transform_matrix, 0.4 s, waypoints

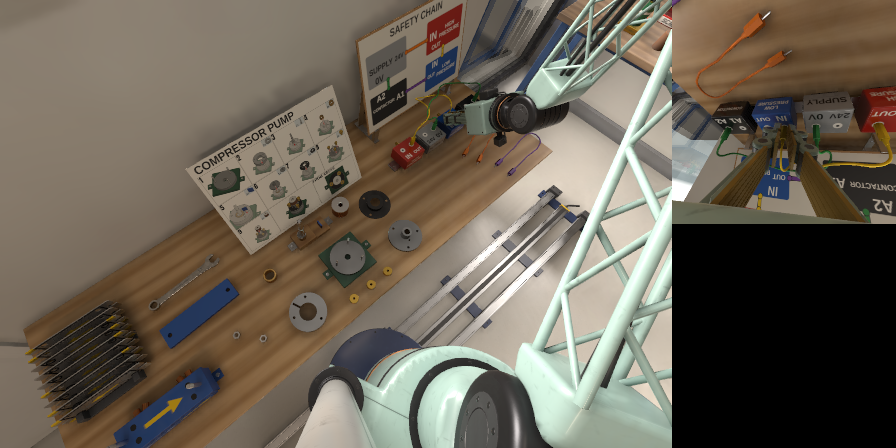R 833 184 83, 51 43 -75, -68 73 -4, 12. Base. Camera 34 234 839, 37 17 -92, 41 -91 0
matrix: -0.527 -0.682 0.506 0.833 -0.530 0.730 0.432 0.184 -0.664 -0.040 -0.746 0.083; gripper: 0.012
base: 0.000 0.000 0.000

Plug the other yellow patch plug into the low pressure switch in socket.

matrix: -0.524 -0.682 0.511 0.834 -0.528 0.730 0.434 0.184 -0.669 -0.042 -0.742 0.085; gripper: 0.022
base: 0.001 0.000 0.000
